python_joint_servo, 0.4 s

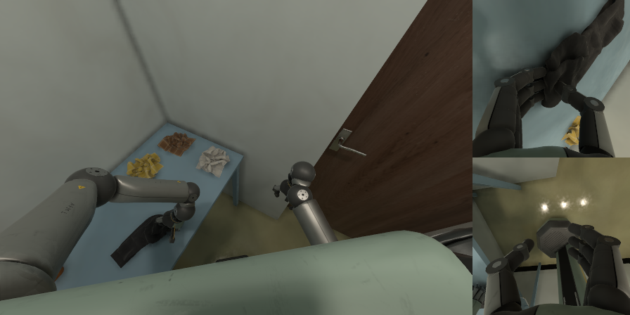R joints -12 10 -8 116 34 -105 107, 381 -270 936, 2 0 -100, -65 -76 -1, 57, tips 0 -38 145, 23 36 147, 0 36 147, -23 36 147. L joints 61 17 -124 80 -80 -37 73, 386 279 823, 8 56 -82, 12 81 57, 13, tips 0 14 142, 23 -17 145, 0 -17 145, -23 -17 145. Torso joints 941. Base. Head -9 54. Camera 126 -11 1658, 57 -9 -81, -15 -99 0
right.servo_j([-0.207, 0.178, -0.135, 2.033, 0.593, -1.824, 1.869])
right.gripper.move(0.057)
right.move_thumb(0.000, -0.038, 0.145)
right.move_index(0.023, 0.036, 0.147)
right.move_middle(0.000, 0.036, 0.147)
right.move_ring(-0.023, 0.036, 0.147)
left.servo_j([1.056, 0.292, -2.156, 1.396, -1.391, -0.642, 1.270])
left.gripper.move(0.013)
left.move_thumb(0.000, 0.014, 0.142)
left.move_index(0.023, -0.017, 0.145)
left.move_middle(0.000, -0.017, 0.145)
left.move_ring(-0.023, -0.017, 0.145)
torso.move(0.941)
base.move(0.000, 0.000, 0.000)
head.move(-0.152, 0.948)

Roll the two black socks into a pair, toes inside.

right.servo_j([-0.205, 0.179, -0.138, 2.032, 0.593, -1.825, 1.872])
left.servo_j([1.021, 0.166, -2.213, 1.258, -1.481, -0.612, 1.349])
left.gripper.move(0.005)
left.move_thumb(0.000, 0.008, 0.141)
left.move_index(0.023, -0.013, 0.145)
left.move_middle(0.000, -0.013, 0.145)
left.move_ring(-0.023, -0.013, 0.145)
